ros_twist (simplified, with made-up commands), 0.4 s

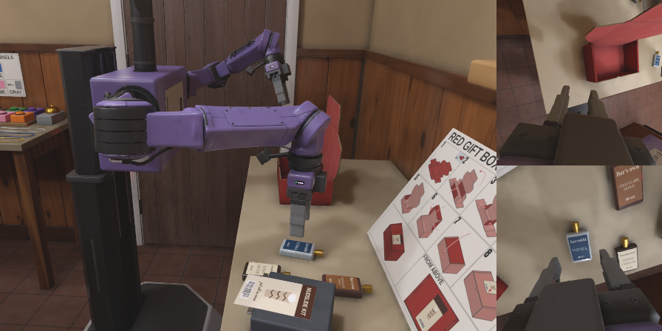R 479 -360 855, 0 -1 -100, -21 -98 1, 68. L 445 232 1005, 27 -40 -87, -30 -90 32, 34. Base. Camera 416 -1096 1245, -6 94 -34, 100 7 2

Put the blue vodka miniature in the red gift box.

right_twist: {linear: {x: -0.004, y: -0.001, z: -0.064}, angular: {x: 0.00, y: 0.00, z: 0.00}}
right_gripper: {position: 0.068}
left_twist: {linear: {x: 0.000, y: 0.000, z: 0.000}, angular: {x: 0.00, y: 0.00, z: 0.00}}
left_gripper: {position: 0.034}
cmd_vel: {linear: {x: 0.000, y: 0.000}, angular: {z: 0.000}}
